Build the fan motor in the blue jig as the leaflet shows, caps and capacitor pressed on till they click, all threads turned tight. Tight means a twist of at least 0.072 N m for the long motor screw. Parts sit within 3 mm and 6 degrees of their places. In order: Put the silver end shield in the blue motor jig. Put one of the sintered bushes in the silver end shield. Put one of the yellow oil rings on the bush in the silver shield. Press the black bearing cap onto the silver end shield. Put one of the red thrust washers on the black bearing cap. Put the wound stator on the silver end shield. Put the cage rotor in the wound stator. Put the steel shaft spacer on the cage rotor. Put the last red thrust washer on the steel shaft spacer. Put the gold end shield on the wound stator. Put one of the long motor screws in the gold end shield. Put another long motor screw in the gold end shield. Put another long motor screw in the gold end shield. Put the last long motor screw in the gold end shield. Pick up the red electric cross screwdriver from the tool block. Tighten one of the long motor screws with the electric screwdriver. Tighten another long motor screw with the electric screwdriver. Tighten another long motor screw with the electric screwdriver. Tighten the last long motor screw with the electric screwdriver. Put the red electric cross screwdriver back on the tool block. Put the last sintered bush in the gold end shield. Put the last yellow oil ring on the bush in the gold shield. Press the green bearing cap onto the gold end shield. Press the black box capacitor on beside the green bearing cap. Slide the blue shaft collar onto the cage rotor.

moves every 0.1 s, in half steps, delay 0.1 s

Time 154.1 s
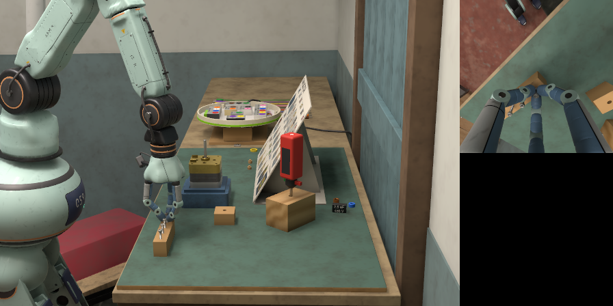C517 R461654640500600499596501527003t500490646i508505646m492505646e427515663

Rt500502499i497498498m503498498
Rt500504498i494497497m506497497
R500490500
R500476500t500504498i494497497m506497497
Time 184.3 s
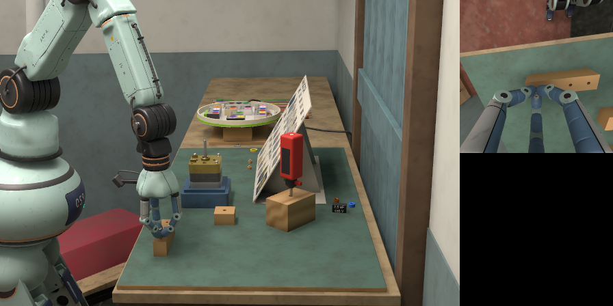C517 R460653616500600500565500576001t500492646i507504645m493504645e425519651

R500460500i495497498
R498446500
R501444512500498500500
R507448535500494500500i495497497
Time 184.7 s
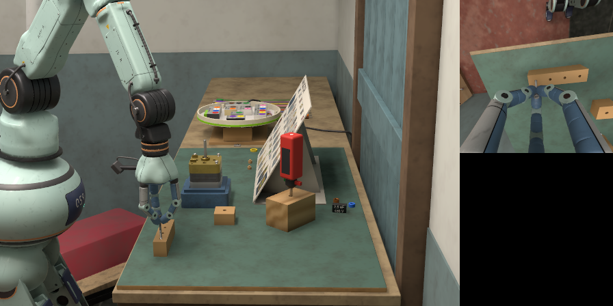C517 R460643617500600500564500577000t500492646i507504646m493504645e420513655

R513454559502490500500
R515458582502488500500
R516464594500488500500t500503498i496498497m504497498
R518466598500488500500i496498498
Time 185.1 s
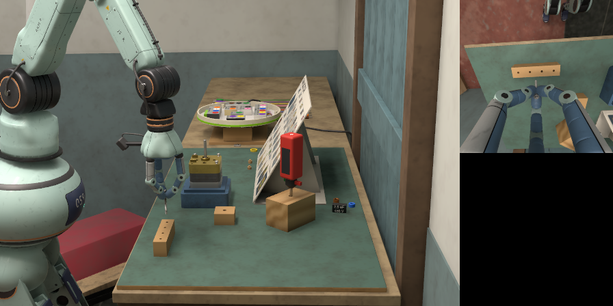C517 R463634634500600499558500582000t500492646i507504646m492504645e415506667

R518468600502486502500
R518470600502486500500t500504498m505497497
R520472600502488500500i495497497
R520474600502488500500
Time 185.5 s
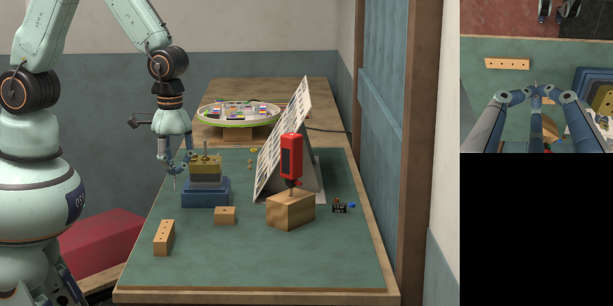C517 R467627655500600499550501587000t500492646i507504646m493504645e411501678

R517476602502486500500
R518478600502486500500
R520480598502488500500
R518482594502488500500
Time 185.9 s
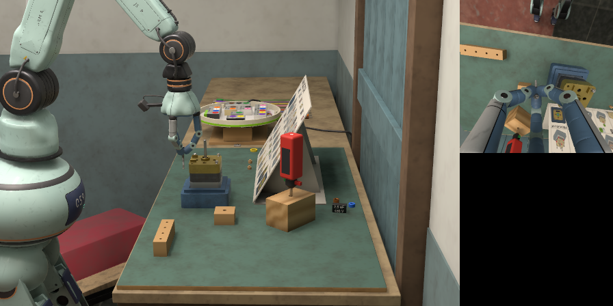C517 R470622677500600499541501591000t500492646i507504645m493504645e408499686

R515490582502490500500
R513498563502492500500
R509506541502494500500
R504514518
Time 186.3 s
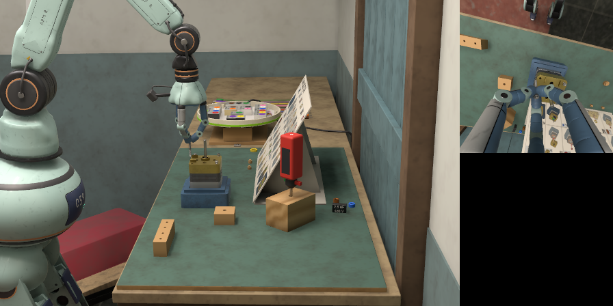C517 R473621691499600499535501594000t500492646i507504645m493504645e409500689

R501514506
hold
R500502500
hold
hold
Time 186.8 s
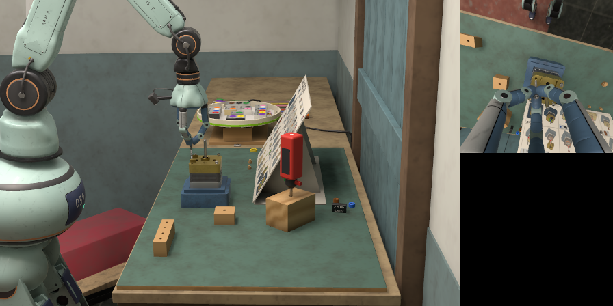C517 R473623692500600500535500594000t500492646i507504645m493504645e410500690

hold
R500502500
R502504500
R502508500
R502508498
R500508498
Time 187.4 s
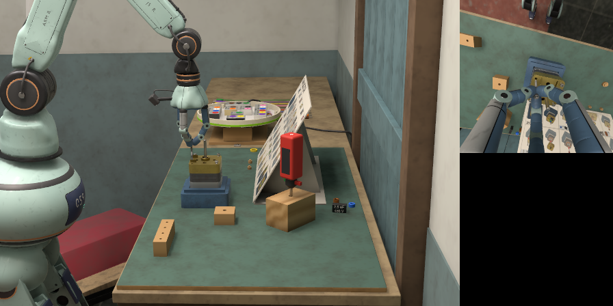C517 R473624692500600500535500594000t500492646i507504645m493504645e411501690

R500508500
R500508500
R500510500
R500512500
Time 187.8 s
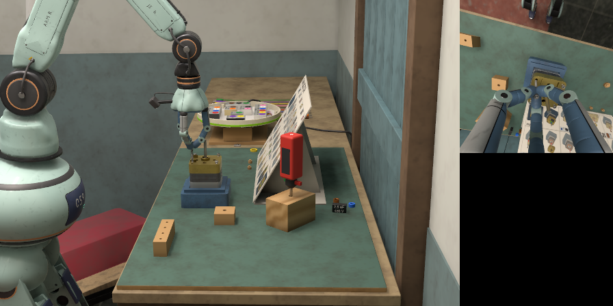C517 R473626692500600500535500594000t500492646i507504645m493504645e413501690

R500512500
R500508500
hold
hold
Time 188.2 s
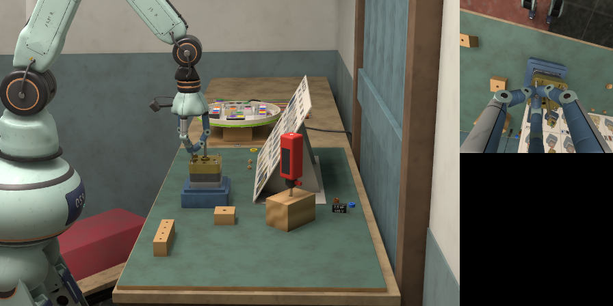C517 R473628692500600500535500594000t500492646i507504645m493504645e414502690

hold
R498510500t500503499i497498498m503499499
R498518498t500502499i498499499m502499499
R500522498t500501500i499499500m501500500
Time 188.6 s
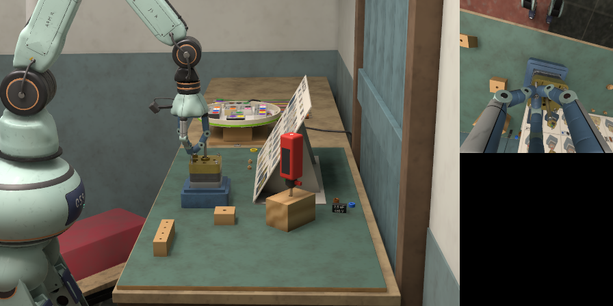C517 R473630692500600500535500594001t500492646i507504646m492505646e415503690

R500522500i499500500
R500518500m501500500
R500512500t500501500
R500506500m500499500
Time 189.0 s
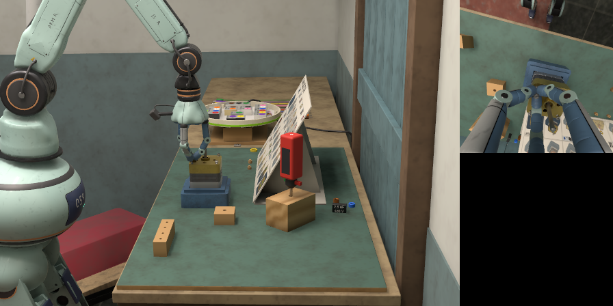C517 R473634692500600500535500594002t500491646i507505646m492505646e418504690

hold
Ri500500499
R500500500t500500499
Rm501500500
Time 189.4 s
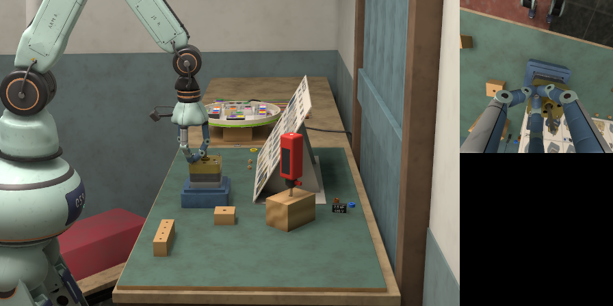C517 R473634692500600500535500594002t500491647i508505646m491505646e418504690

Rt500501500i499500500m501500500
Rt500499501i500500501m499501500
Rt500497501i503501501m497502500
R500498500t500494500i504502500m495503500
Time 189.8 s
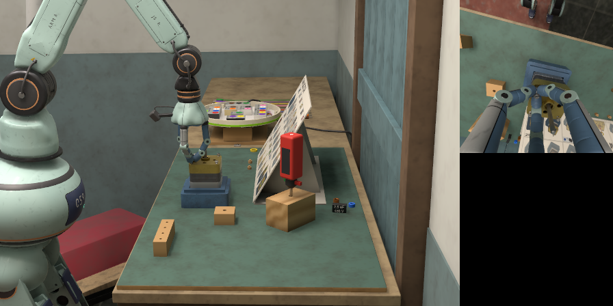C517 R473634692500600500535500594004t500490647i508505646m491506646e418504690

R500484500t500484500i514508500m486508500
R506468497500496500500t500474500i523513500m477513500
R525452486500488500500t500471499i527515500m475514500
R549444472500482500500t500479499
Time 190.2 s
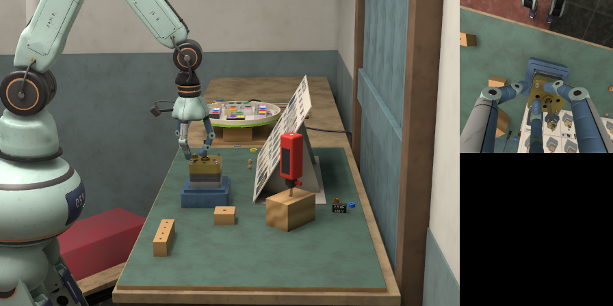C517 R475628690500600500531500595050t500466647i528516647m471517647e415503689

R567444462500478500500m490506500
R580450455500476500500
R584456453500476500500
R584460453500476498500
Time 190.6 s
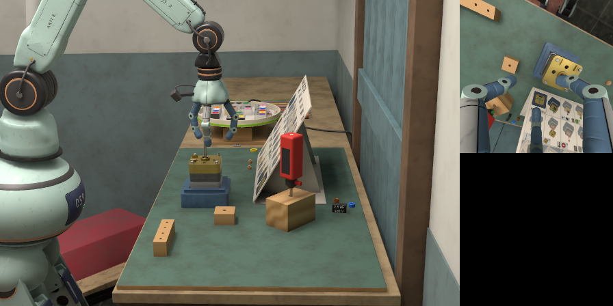C517 R492617681499600501514500599073t500455646i539522646m462522647e420505686

R586462451498476498500
R588464451498476498500
R589468449500476500500
R589470449500474500500
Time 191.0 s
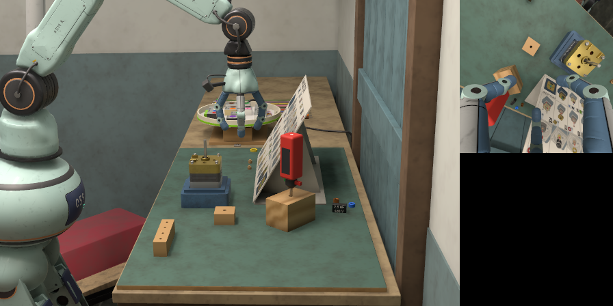C517 R511609671500600501495499600074t500455646i539522646m462522647e431513681

R589472449498476498500
R584476453498478498500
R574482458500480498500
R561490467500484498500
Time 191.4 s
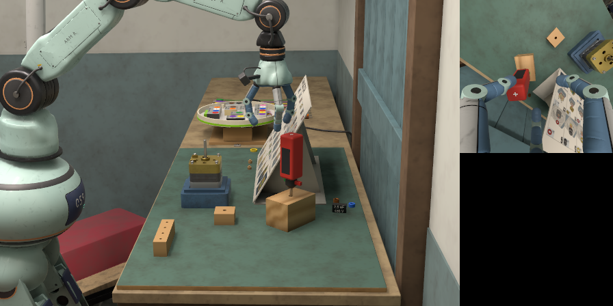C517 R529604660499600501478499598074t500455646i539522646m462522647e445527676

R542498477498490498500
R523504488498494498500
R510502495
R504500498
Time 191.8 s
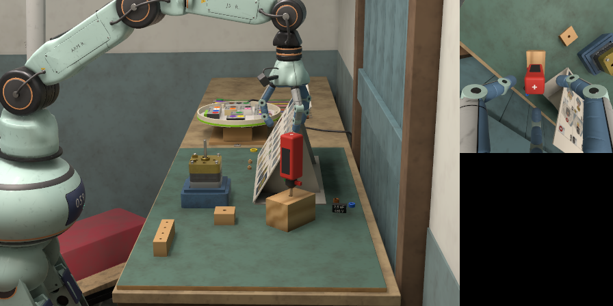C517 R535604657500600500473500596074t500455646i539522646m462522647e450535674

hold
hold
hold
R502516500500502500500
R504534500500504500500
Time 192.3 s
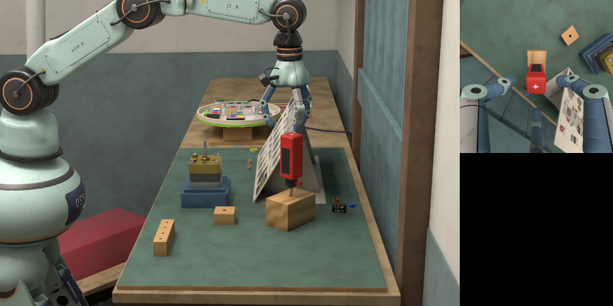C517 R535605657501600500473500596074t500455646i539522646m462522647e450535674

R504554500
R502566500
R500574500
R500572500
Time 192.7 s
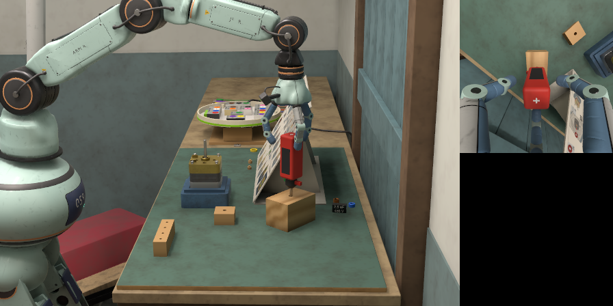C517 R536618657500600500474500597074t500455646i539522646m462522647e452539674

R500572500
R502564500500500500500
R500548500
R500530500
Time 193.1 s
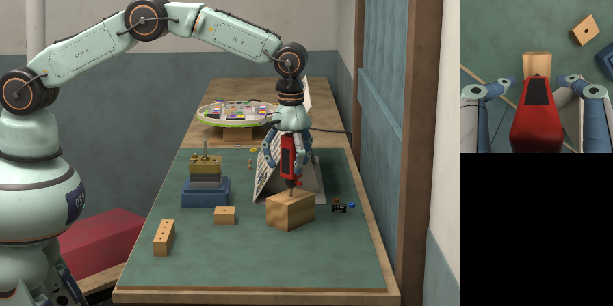C517 R536632657500600500474500597074t500455646i539522646m462522647e454543673

hold
R500504500
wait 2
Rt500505500i496498500m504497500
hold
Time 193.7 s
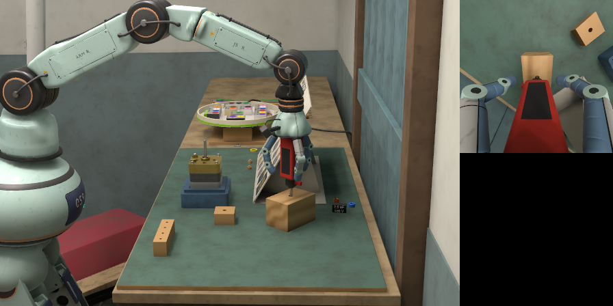C517 R536634657500600500474500597073t500456646i539522646m462522647e455544673

Ri496498500m504497500
Rt500504500i496498500m505498500
Rt500504500i496498500m505498500
Rt500504500i496498500m505498500
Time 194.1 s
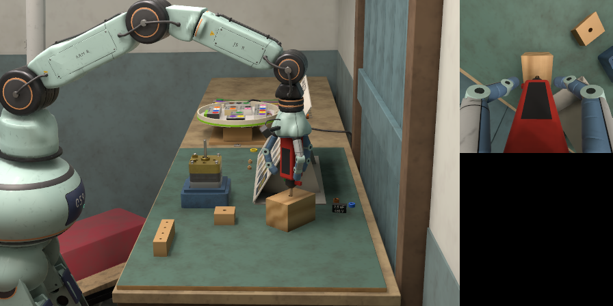C517 R536634657500600500474500597061t500461646i534520646m468519647e455544673

Rt500504500i496498500m505497500
Rt500504500i496498500m505497500
Rt500504500i496498500m504497500
Rt500504500i496498500m505497500
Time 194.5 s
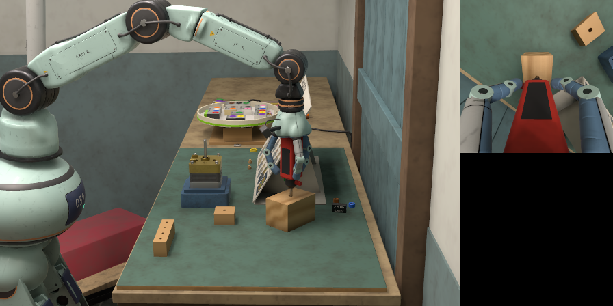C517 R536634657500600500474500597050t500466646i529517646m473516647e455544673

Rt500504500i496498500m505497500
Rt500504500i501500500m505497500
Rt500501500i499499500m502499499
Rt500517493i477486489m522487488
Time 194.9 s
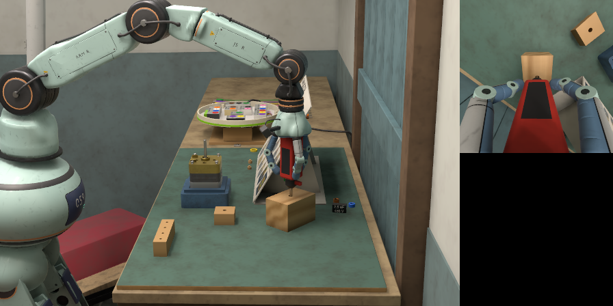C517 R536634657500600500474500597046t500469647i529517647m476514647e455544673

Rt500533483i458476471m539477470
Rt500543472i450471455m547473454
R500490500t500541473
R498476500m545475456
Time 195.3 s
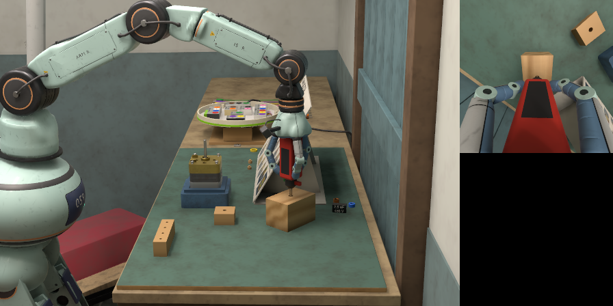C517 R536633657500600500474500597038t500472645i525516645m479512645e455543673

R498456498i453471457
R498442500
R500430500
R498428502
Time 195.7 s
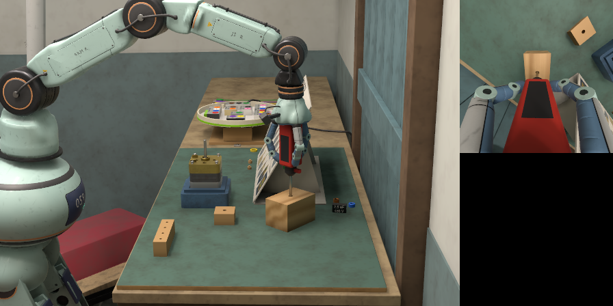C517 R536622657500600500474500597038t500472645i525516645m479512645e452539673

R485434511500508500500i454470456
R462446527500518502500
R440454543500524502500
R427458556500528500500
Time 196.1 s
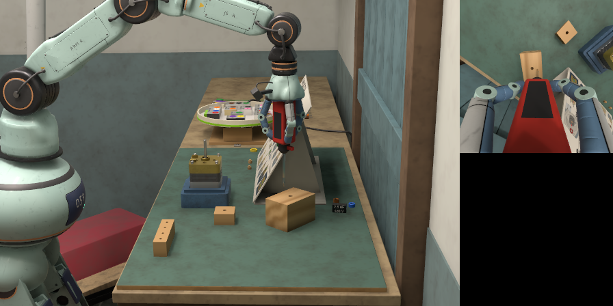C517 R529610662500600500485500599038t500472645i525516645m479512645e445528677

R419462561500530500500
R417468559502530500500
R417470561502530502500
R417472561502530502500
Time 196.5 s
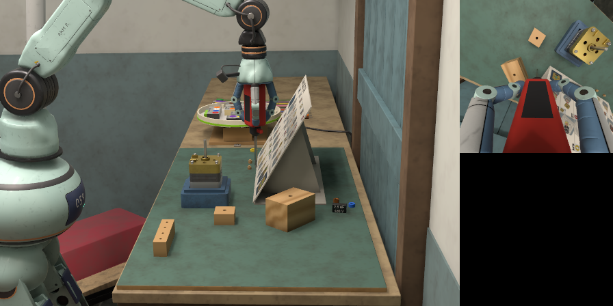C517 R511603675501600500508500600038t500472645i525516645m479512645e428511684

R421478560500528502500
R423482558500528502500
R433490551502524502500
R446498540502520502500
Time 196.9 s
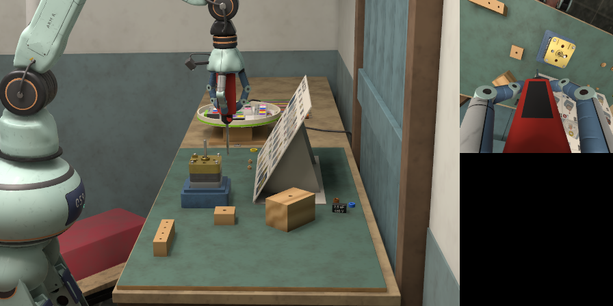C517 R494600687500600500528500596038t500472645i525516645m479512645e414502688

R466508525502514500500i454469456m545476457
R483514513
R496512504500502502500
hold
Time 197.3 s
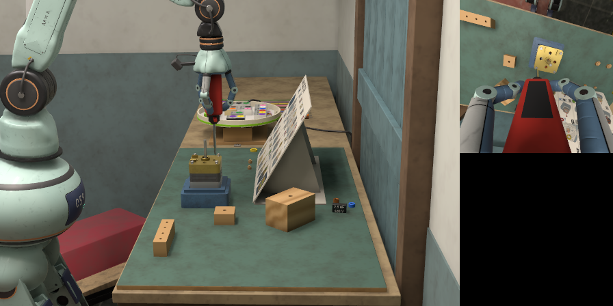C517 R489602691500600500535500594038t500472645i526516645m480512645e411501689

R500500500
hold
hold
hold
R504504498
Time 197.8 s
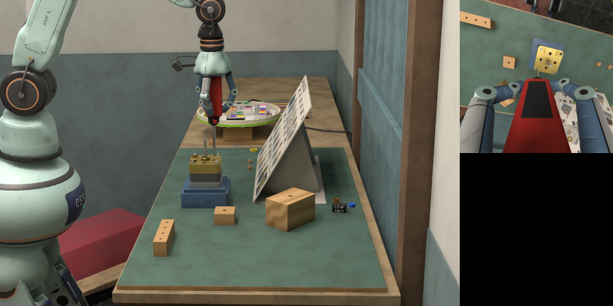C517 R489602691500600500535500594038t500472645i526516645m480512645e411501689

R504508496
R504506498
R500502500
hold
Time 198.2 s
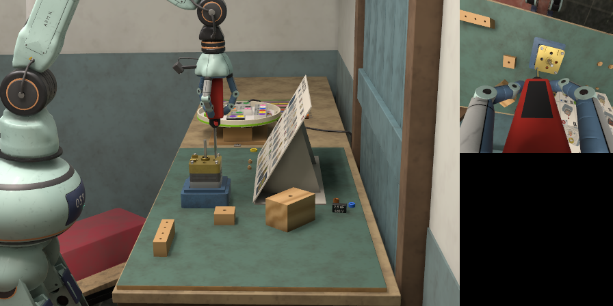C517 R490604691500600500535500594038t500472645i526516645m480512645e413501689

R500498500
hold
R500504500
R500510500i454468456m545476458
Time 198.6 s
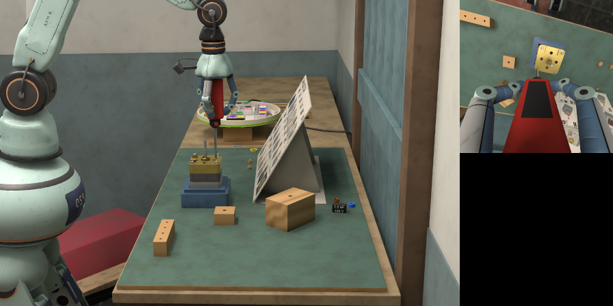C517 R490604691500600500535500594038t500472645i526516645m480512645e413501689

R500512500
R500512500
R498512500
R498514500
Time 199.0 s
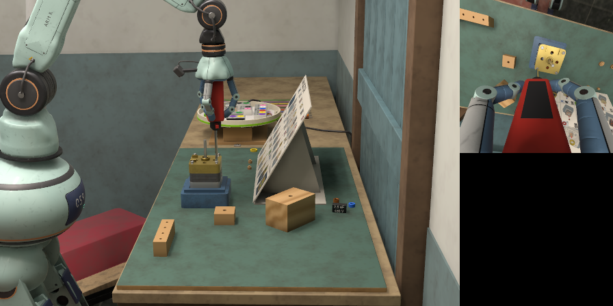C517 R490606690500600500535500594038t500472645i526516645m480512645e413502689

hold
R498512500500502500500
Ri453472457m544474455
hold
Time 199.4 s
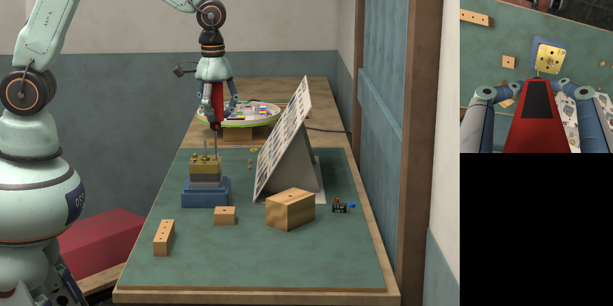C517 R490606690501600500535500594038t500472645i526516645m480512645e413502689

hold
hold
R500512500
hold
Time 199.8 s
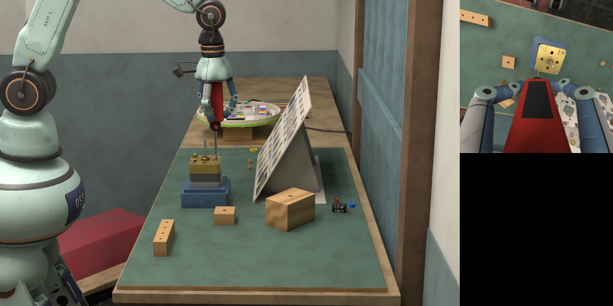C517 R490606690501600500535500594038t500473645i525516645m480512645e413502689

R500512500500502502500
hold
hold
hold
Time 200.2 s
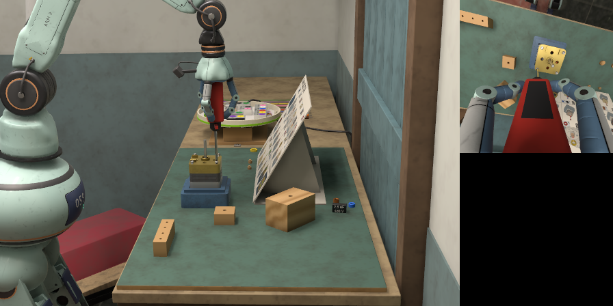C517 R490606690500600500536500593038t500473645i525516645m480512645e413502689

hold
hold
R500512500
hold
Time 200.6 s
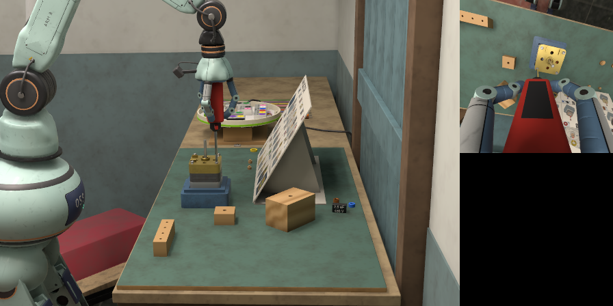C517 R490606690500600500536500593038t500473645i525516645m480512645e414502689

hold
hold
R498512500
R498512500500502500500
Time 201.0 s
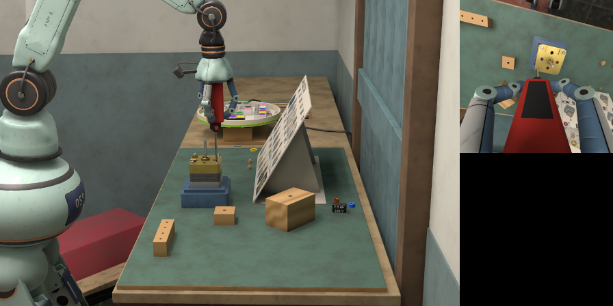C517 R490607690500600500536500593038t500473645i525516645m480512645e414502689

hold
R500512500
Ri454470457m545475455
hold
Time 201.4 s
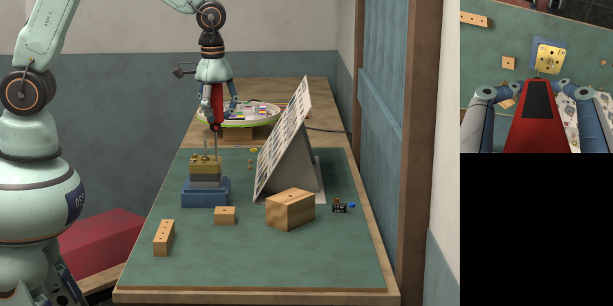C517 R490607690501600500537500593038t500473645i525516645m480512645e413502689

R500512500
hold
hold
R500512502500502502500
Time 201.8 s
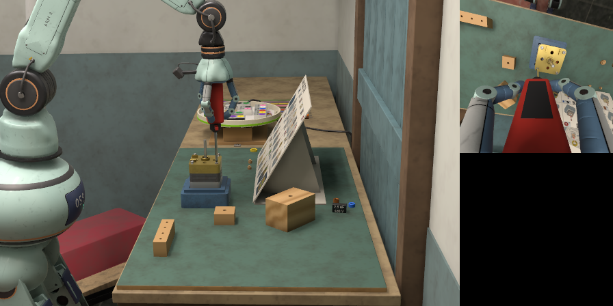C517 R490607690501600500537500593038t500472645i526516645m480512645e414502689

hold
R502498500500500500500
Ri450474456m541472457
R498500502i446477456m537470459
